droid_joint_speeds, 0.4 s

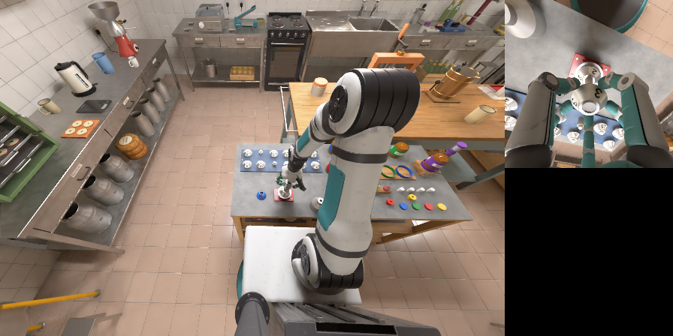R joints -2 27 131 0 22 -56, 444 14 146, 0 0 -100, 53 85 0, 56, tips 0 -35 147, 35 -11 146, 21 30 146, -22 29 146, -34 -11 146. Torso joints 805. Base. Camera 12 189 929, 55 2 -83, 3 -100 0

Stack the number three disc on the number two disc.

[0.00, 0.38, -0.09, 0.00, -0.29, 0.00, 0.74, 0.000, 0.000, 0.000, 0.000, 0.000, 0.000, 0.000, 0.000, 0.000, 0.000, 0.000, 0.000, 0.000, 0.000, 0.000, 0.000, 0.000, 0.000, 0.000]
